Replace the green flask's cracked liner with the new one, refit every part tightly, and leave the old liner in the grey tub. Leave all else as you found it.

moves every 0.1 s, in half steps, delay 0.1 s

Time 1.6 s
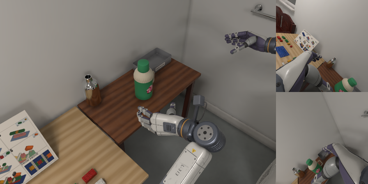C546 R596633448408538509510502599096t515488623i521606624m504606625r487607622l472604602e689674444 L512644369487542590599498515096t515512623i521394624m504394625r487393622l472396602e500670277

R500464500e503462499 L500464500e500462500
R500456500e500456500 L500458500e500456500
R500454500e500454500 L500456500e501454498
R500460500e500460500 L500458500e500460500
R500464500e500464500 L500462500e500462500
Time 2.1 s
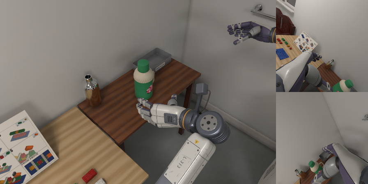C546 R596622448408538509510502599096t515488623i521606624m504606625r487607622l472604602e689663444 L512633369487542590599498515096t515512623i521394624m504394625r487393622l472396602e500659277

R500464500e500462500 L500464500e500462500
R500456500e500456500 L500458500e500458500
R500458500e503458499 L500458500e500458500
R500460500e500460500 L500460500e500460500
R500466500e505462498 L500466500e499462497
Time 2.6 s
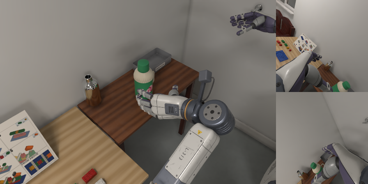C546 R596611448408538509510502599096t515488623i521606624m504606625r487607622l472604602e689653444 L512623369487542590599498515096t515512623i521394624m504394625r487393622l472396602e500648277

R500474500e508466498 L500474500e499468493
R500486500e508480498 L500486500
Re497496501
hold
R499500502
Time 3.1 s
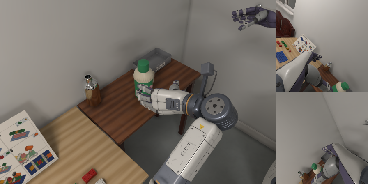C546 R596606447408538509510502599096t515488623i521606624m504606625r487607622l472604602e690647443 L512617369487542590599498515096t515512623i521394624m504394625r487393622l472396602e500642276

hold
hold
B501500500
B508500500
B520500500
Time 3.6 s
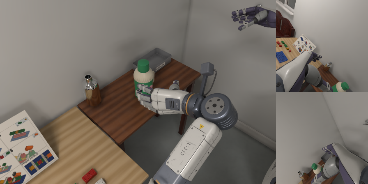C546 R596606448408538509510502599096t515488623i521606624m504606625r487607622l472604602e690647444 L512617369487542590599498515096t515512623i521394624m504394625r487393622l472396602e500642276

B534500500
B547500500
L491506509 B555500500
B560500500
B560500500
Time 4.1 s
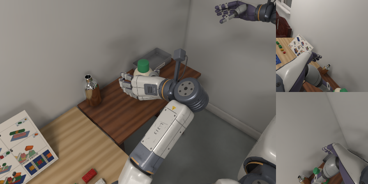C546 R582606461408538509511502599096t515488623i521606624m504606625r487607622l472604602e676647458 L498617383487542590599498515096t515512623i521394624m504394625r487393622l472396602e486642290

B557500501
B550500501
B539500500
B526500500
B512500500
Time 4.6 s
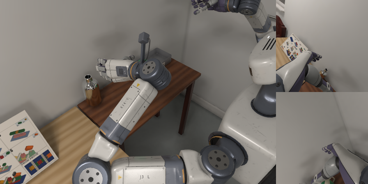C546 R559607484408538509510503599096t515488623i521606624m504606625r487607622l472604602e656647478 L476618405487542590599498515096t515512623i521394624m504394625r487393622l472396602e466642310

hold
hold
hold
hold
hold
